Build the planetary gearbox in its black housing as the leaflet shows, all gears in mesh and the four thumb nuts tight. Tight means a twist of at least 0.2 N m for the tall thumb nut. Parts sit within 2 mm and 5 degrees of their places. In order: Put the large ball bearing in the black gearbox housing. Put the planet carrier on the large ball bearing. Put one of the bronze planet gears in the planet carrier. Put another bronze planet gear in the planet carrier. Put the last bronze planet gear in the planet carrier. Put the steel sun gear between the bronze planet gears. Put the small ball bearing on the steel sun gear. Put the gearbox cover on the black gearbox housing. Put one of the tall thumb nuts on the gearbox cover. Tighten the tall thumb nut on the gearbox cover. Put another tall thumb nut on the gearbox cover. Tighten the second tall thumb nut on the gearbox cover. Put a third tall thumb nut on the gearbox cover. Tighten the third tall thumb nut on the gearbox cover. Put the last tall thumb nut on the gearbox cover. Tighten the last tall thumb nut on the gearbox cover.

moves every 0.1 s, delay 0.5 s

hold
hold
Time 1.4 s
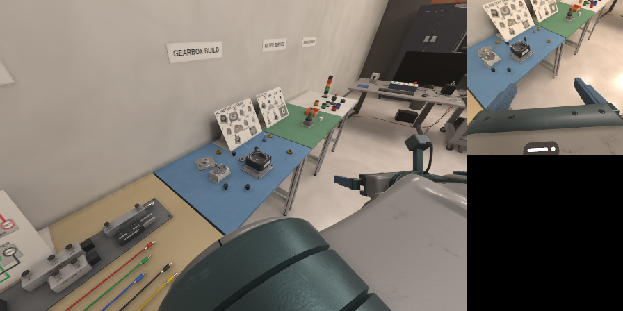C536 R583582336504556583600493501110e504531251 E495535

Re497500507
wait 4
B500500498
B500500492
B500500484
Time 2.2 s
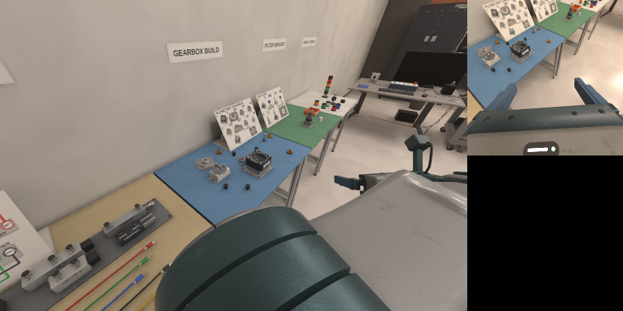C536 R583582336503556583600493501110e503531252 E495535

B500500474
R501500500 B500500466
B500500458
B500500451
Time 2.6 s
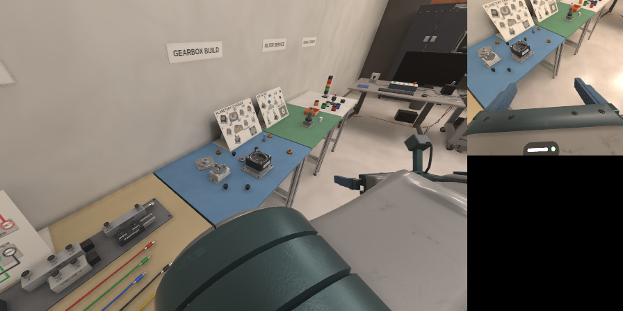C536 R583582336503556583600493501110e503531252 E495535

B500500445
B500500438
B500500433
B500500427
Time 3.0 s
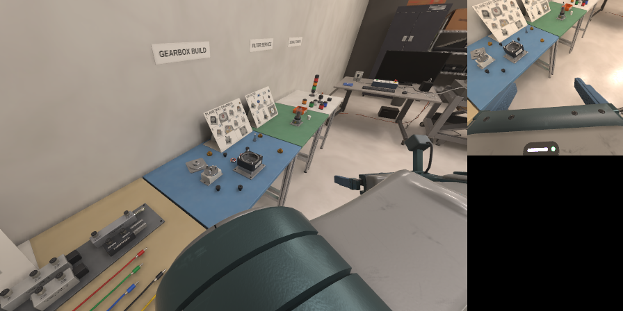C536 R584582336504556583600493501110e503531252 E495535

R501500499 B500500422
B500500417
B500500414
B500500412
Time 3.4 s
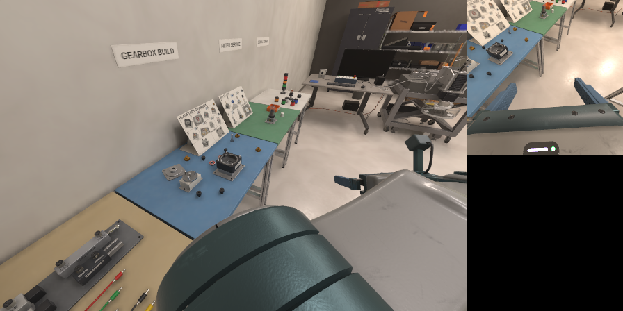C536 R584582336504556583600493501110e503531252 E495535

B500500410
B500500409
B500500408
B500500409
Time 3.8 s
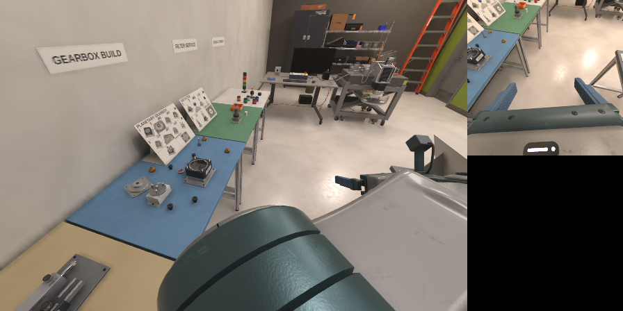C536 R584582336504556583600493501110e503531252 E495535

B500500410
B500500413
B500500416
B500500420
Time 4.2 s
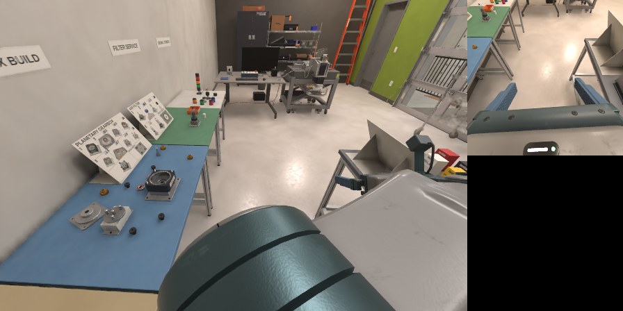C536 R584582336504556583600493501110e503531251 E495535

B500500425
B500500430
B500500436
B500500442
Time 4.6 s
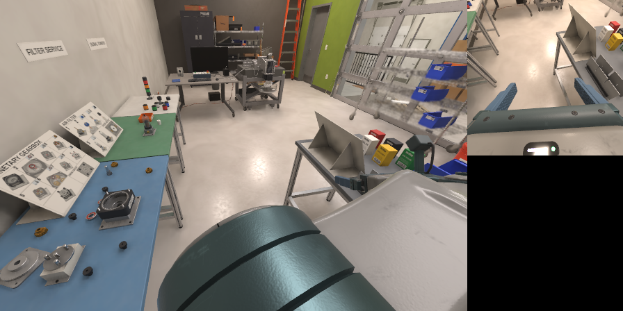C536 R584582336503556583600493501110e503531251 E495535

B500500449
R499500501 B500500457
B500500464
B500500473
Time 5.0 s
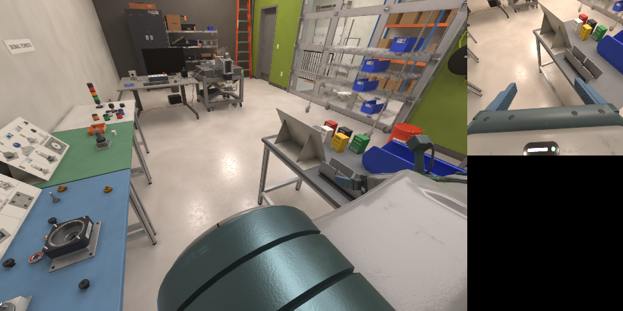C536 R584582336503556583600493501110e503531252 E495535

B500500481
B500500489
B501500497
B506500506
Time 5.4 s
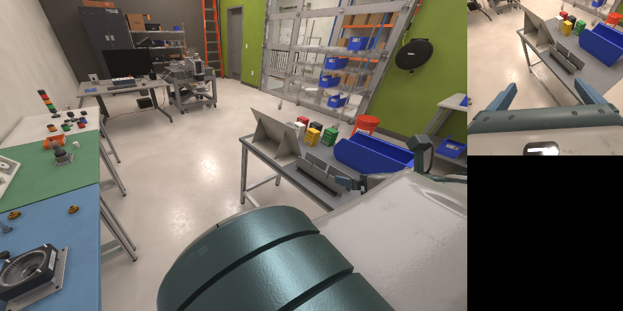C536 R584582336503556583600493501110e503531252 E495535

B513500515
B521500524
R499500502 B528501532
R499500501 B535501540
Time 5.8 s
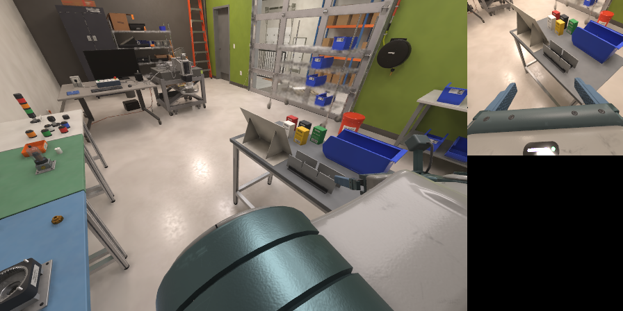C536 R584582336503556583600493501110e503531252 E495535

B541502547
B547502553
B553503560
R499500501 B559504564
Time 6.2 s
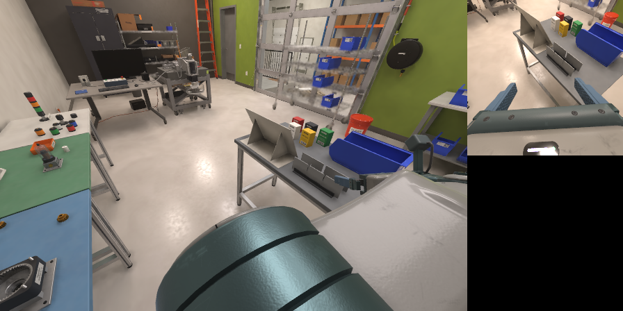C536 R584582336503556583600493501110e503531251 E495535

B564504570
B568505573
B571505577
B574506581
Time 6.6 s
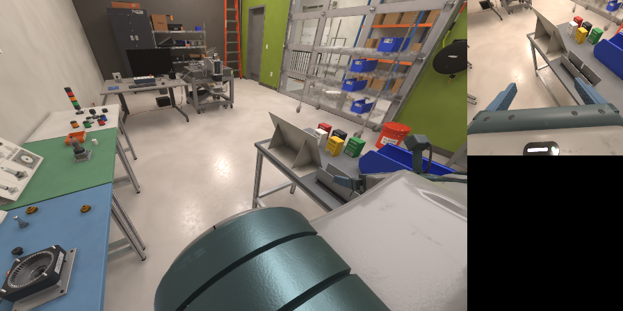C536 R583582336503556583600493501110e503531250 E495535

B576506582
B578506584
B578506584
B578506585
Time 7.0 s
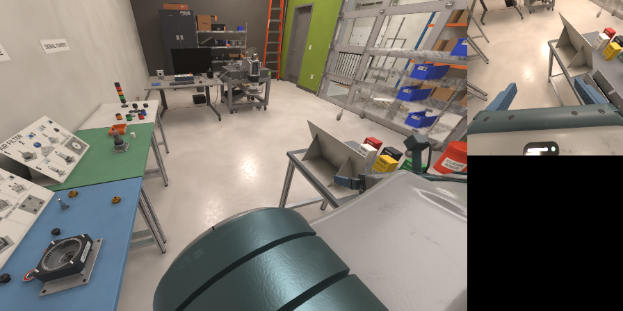C536 R583582337503556583600493501110e503531250 E495535

B577507585
B576506583
B573506579
B570505574
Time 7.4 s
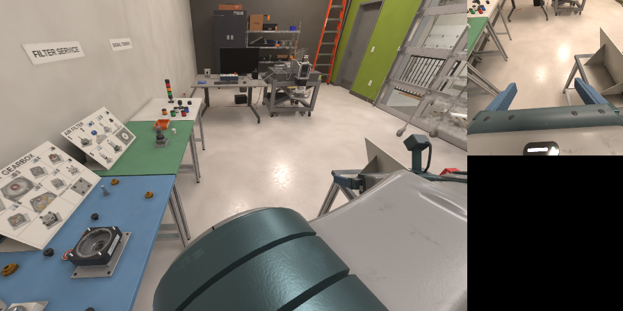C536 R583582337503556583600493501110e503531249 E495535

B567505572
B563505568
B558504563
B552504555
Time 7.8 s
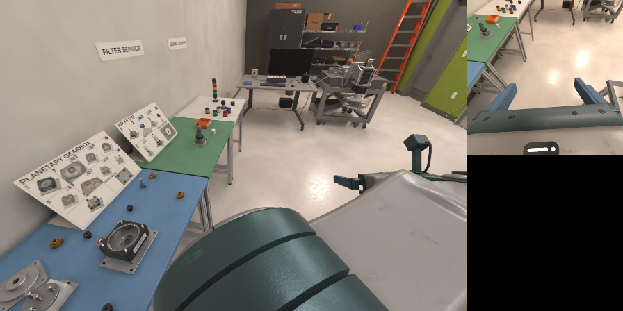C536 R583582336503556583600493501110e502531252 E495535

B546503548
B539503542
B533502534
B526502525
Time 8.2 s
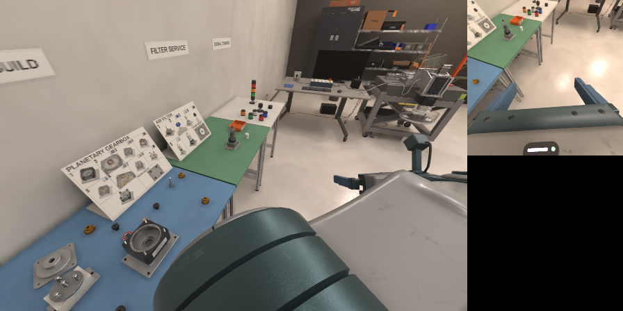C536 R583582336503556583600493501110e503531252 E495535

R501500499 B519501516
B511501509
hold
hold
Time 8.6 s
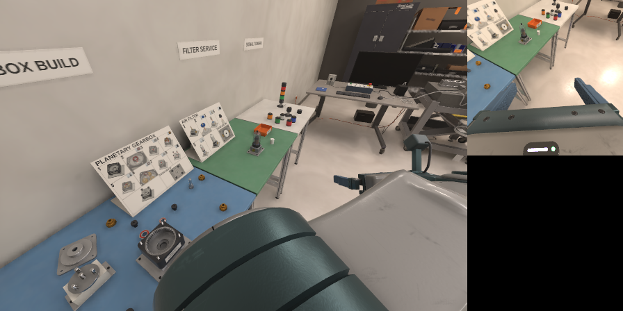C536 R583582336504556583600493501110e503531252 E495535

hold
hold
R500500500
hold
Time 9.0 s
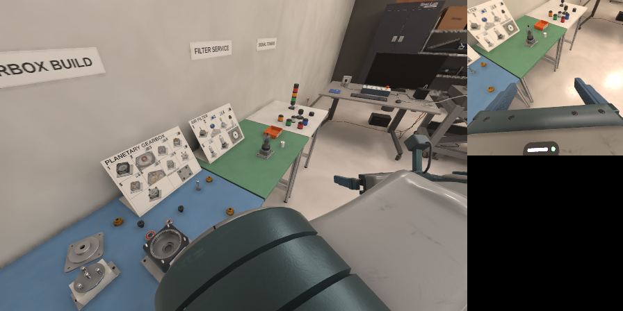C536 R583582336504556583600493501110e503531252 E495535

hold
hold
hold
hold
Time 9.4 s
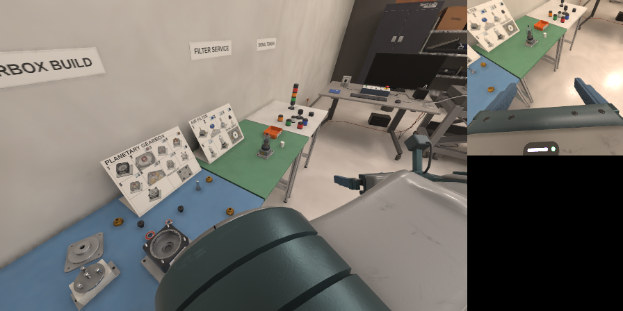C536 R583582336504556583600493501110e503531252 E495535

E512506
E539518
E573534
E599547
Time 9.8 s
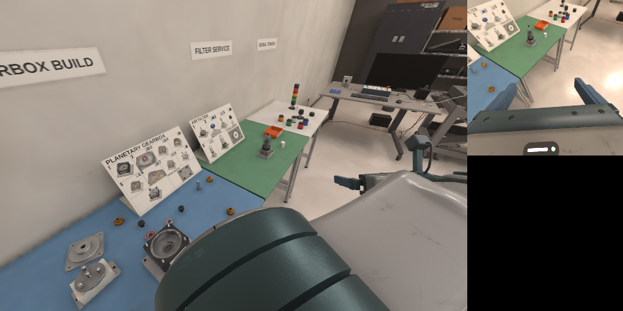C536 R583582336504556583600493501110e503531252 E495535

E606550
E591543
E559528
hold
hold
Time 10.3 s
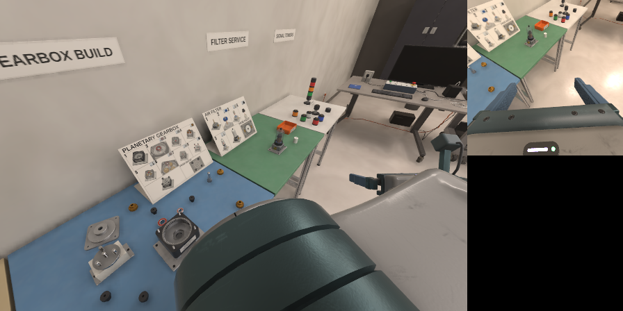C540 R600581321517556581598493484110e507529252 E504540

hold
hold
hold
hold
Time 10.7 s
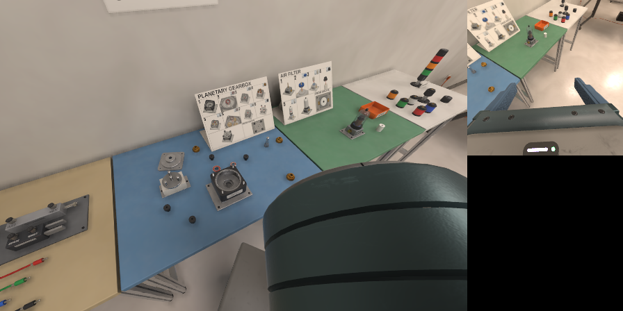C549 R626577283543556571588493452110e515526249 E524549

R495502507499499501460
R489505515498497501460
R479510529496495502460
R471513540495493503483e483507505
R466515549493492504500e482508509
R464517551493492504500e484508507
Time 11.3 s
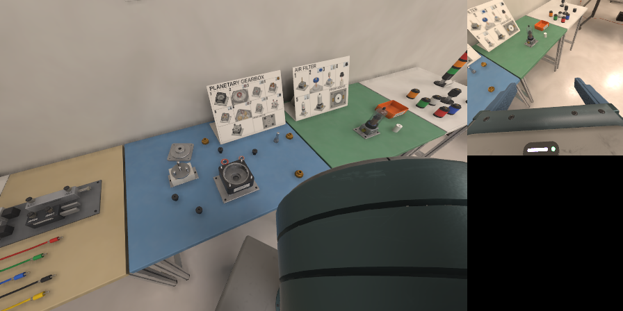C550 R628577279546556569586493449110e515525248 E526550

R462517551493491504500e485508508
R461517549493491504500e487507508
R460517547492491504500e488506505
R457517545492491503500e490506501
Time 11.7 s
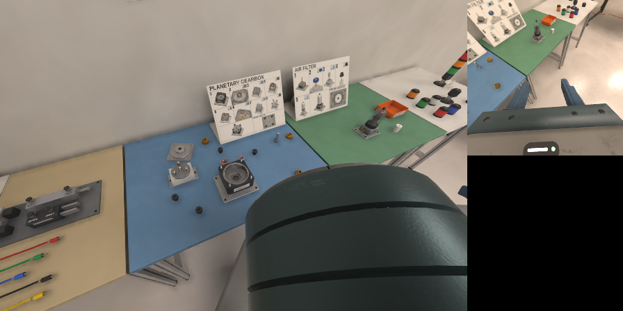C550 R619581291538562569590493456060e509528250 E526550

R454516541492490503500e489506500
R451516539492490503500e488507501
R449517535492490503500e487507501
R447517533492491502500e486508501
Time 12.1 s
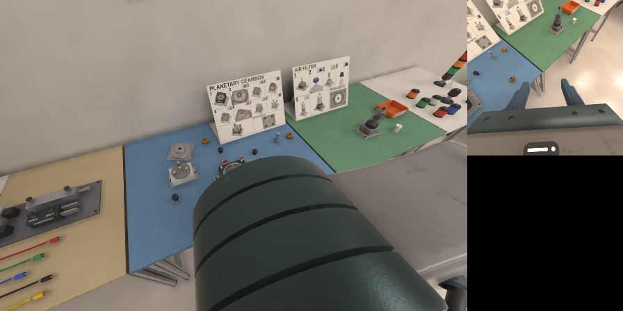C550 R606587310528569566594494466060e504530253 E526550

R445517530492491502500e487508501
R445517530492490502500e488508502
R445517529492490502500e489508504
R445516529492490501500e490508507
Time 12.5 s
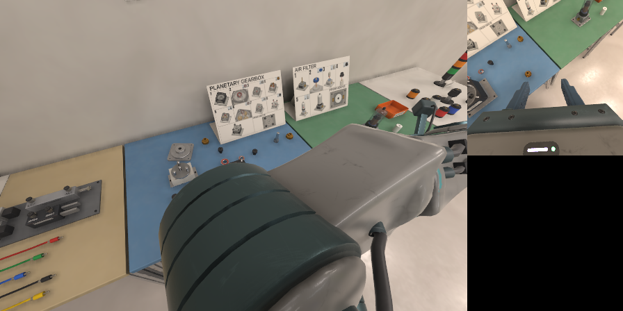C550 R587594327517578560598495480060e500533253 E526550

R444516529492490501500e490508510
R444516529492490501500
R445517529492491501500
R445516529492491500500
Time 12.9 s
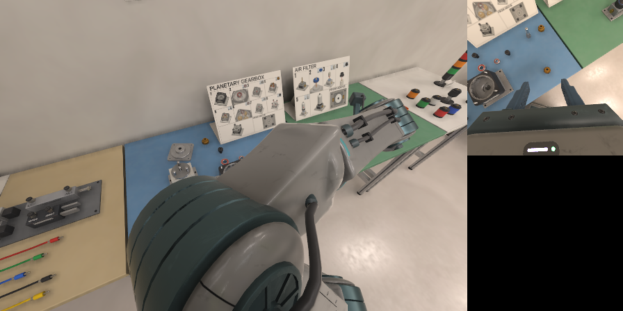C550 R565601340507585552600496493060e494537254 E526550

R445516529492490500500
R446516529492490499500
R446516529492490499500
R446516529492490499500
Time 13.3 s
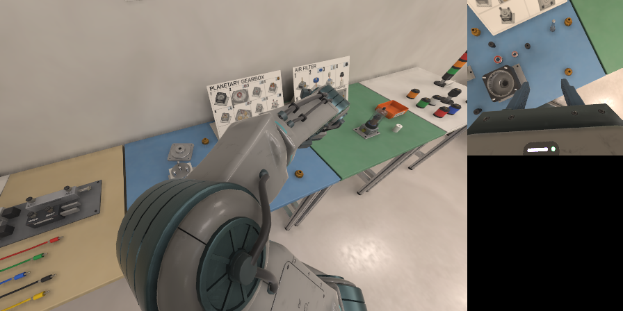C550 R543608352500591542600497507060e490540258 E526550

R447517529492490499500
R450518527492491499500
R457523523494492499500
R467528518495494499500
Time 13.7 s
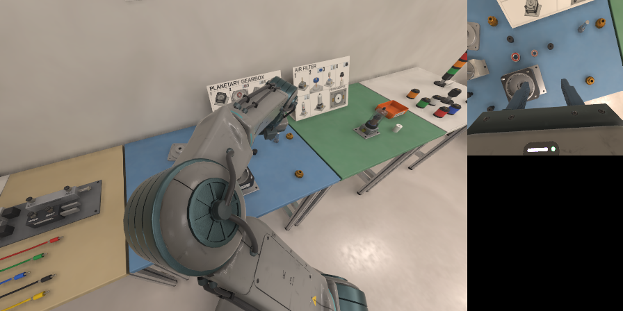C550 R517616365495596529598498522060e484549269 E526550

R479534512497496500500
R489540507499498500500
R496544503500499500500
R499546501
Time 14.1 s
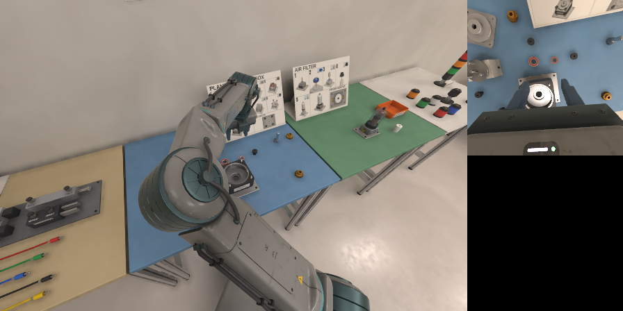C550 R499622375494598518594499533060e481556279 E526550

R501546500
R501542500e496514507
R501532499e499509506
R500520500
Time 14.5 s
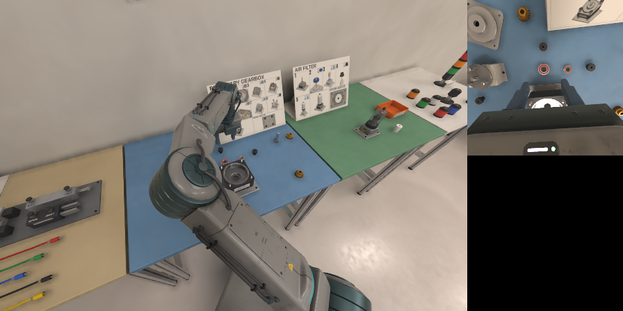C550 R488636380495599513592500539060e478566286 E526550

R500509500
R500503500
hold
hold
